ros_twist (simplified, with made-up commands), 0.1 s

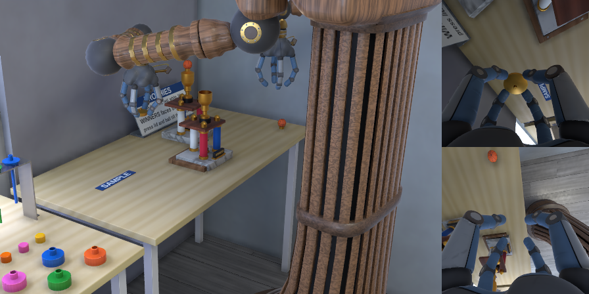R 443 -416 268, 0 0 -100, -69 72 0, 63, tips 0 -41 179, 41 0 179, 1 41 179, -41 0 179. L 739 36 198, 8 -2 -100, -91 -41 -6, 49, tips 0 35 178, 35 0 178, 0 -34 178, -34 0 178. Base. Camera -777 1442 874, 58 -72 -37, -77 -63 2

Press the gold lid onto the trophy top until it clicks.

right_twist: {linear: {x: 0.000, y: 0.000, z: 0.000}, angular: {x: 0.00, y: 0.00, z: 0.00}}
right_gripper: {position: 0.062}
right_thumb: {thumb_x: 0.000, thumb_y: 0.000, thumb_z: 0.000}
right_index: {index_x: 0.000, index_y: 0.000, index_z: 0.000}
right_middle: {middle_x: 0.000, middle_y: 0.000, middle_z: 0.000}
right_ring: {ring_x: 0.000, ring_y: 0.000, ring_z: 0.000}
left_twist: {linear: {x: -0.165, y: -0.133, z: 0.110}, angular: {x: -0.06, y: -0.05, z: -0.61}}
left_gripper: {position: 0.035}
left_thumb: {thumb_x: 0.000, thumb_y: 0.000, thumb_z: 0.000}
left_index: {index_x: 0.000, index_y: 0.000, index_z: 0.000}
left_middle: {middle_x: 0.000, middle_y: 0.000, middle_z: 0.000}
left_ring: {ring_x: 0.000, ring_y: 0.000, ring_z: 0.000}
cmd_vel: {linear: {x: 0.000, y: 0.000}, angular: {z: 0.00}}
